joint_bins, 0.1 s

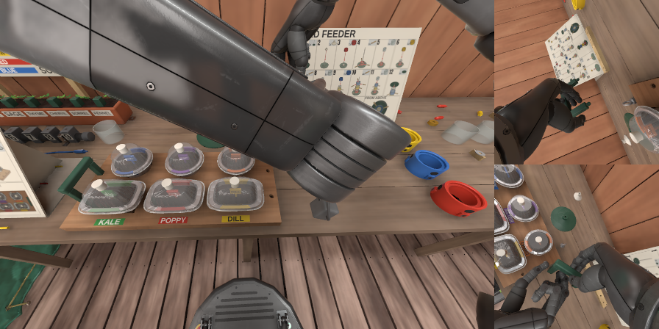R joints 129 28 -86 78 107 -99 24, 510 -115 228, -35 -19 -92, 78 47 -40, 10, tips 16 35 125, 24 61 126, 7 60 126, -10 43 56, -22 41 51. L joints 148 -2 -104 113 60 -79 41, 469 -92 195, 78 45 -44, -49 87 1, 26, tips 15 -27 124, 23 -67 126, 7 -68 125, -10 -41 64, -22 -40 57. Torso joints 162. Base. Camera 176 -5 394, 63 -3 -77, -4 -100 1

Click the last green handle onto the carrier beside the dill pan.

128 128 128 128 128 128 128 0 128 128 128 128 128 128 128 128 128 128 128 128 128 128 128 128 128 128 128 128 128 128 69 128 128 128 128 128 128 128 128 128 128 129 128 128 128 128 128 128 128 128
